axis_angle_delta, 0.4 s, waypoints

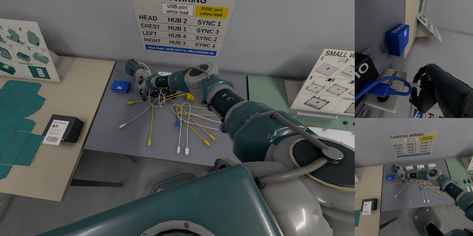R 759 -2 85, 81 -36 -46, 46 88 11, 1, tips 15 35 105, 19 57 108, 7 45 63, -10 42 56, -22 42 51. Base. Head -18 65. Camera 110 -21 741, 39 -13 -91, -31 -95 0

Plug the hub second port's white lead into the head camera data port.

position: 0.0 0.5 -0.6; rotation: 0.94 -0.32 0.15 2.0; gripper: 0.1; thumb: 0.5 1.5 -0.9; index: 0.2 -1.6 -1.0; middle: 0.0 -0.1 0.1; ring: 0.0 0.0 0.0; little: 0.1 -0.1 0.1
base: 0.0 0.0 0.0
